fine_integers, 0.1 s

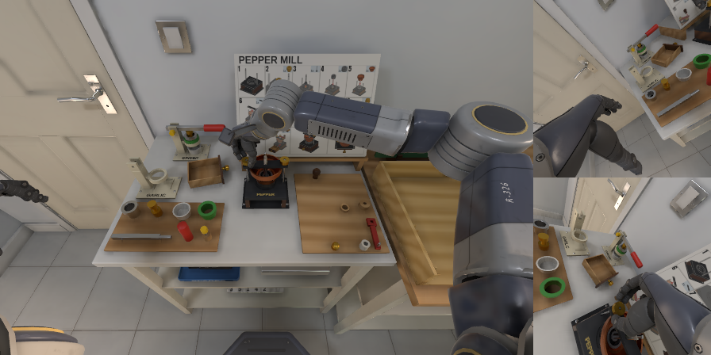R 549 59 154, -1 0 -100, 79 61 -1, 27, tips 15 25 124, 23 68 125, 7 68 125, -10 40 66, -22 39 60. L 328 479 197, 0 0 -100, -100 0 0, 96, tips 15 12 123, 21 -106 124, 4 -106 125, -13 -107 122, -28 -104 102. Base. Head 0 49. Camera 111 2 578, 66 0 -75, 0 -100 0
54875,5872,15434,-13783,-28167,68,2748,1476,2537,12435,2326,6751,12521,662,6821,12502,-1008,3993,6578,-2152,3880,5962,32772,47933,19690,22198,-22180,2,9600,1503,1205,12306,2109,-10569,12422,400,-10623,12529,-1253,-10689,12155,-2813,-10438,10222,0,0,0,20,8497

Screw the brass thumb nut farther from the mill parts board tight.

54903,5842,15357,-13813,-28137,70,2082,1476,3037,12435,2326,6351,12521,662,6321,12502,-1022,4013,6511,-2073,3886,5889,32808,47904,19680,22207,-22189,-1,9600,1503,1205,12306,2109,-10569,12422,400,-10623,12529,-1253,-10689,12155,-2813,-10438,10222,3,2,0,47,8494
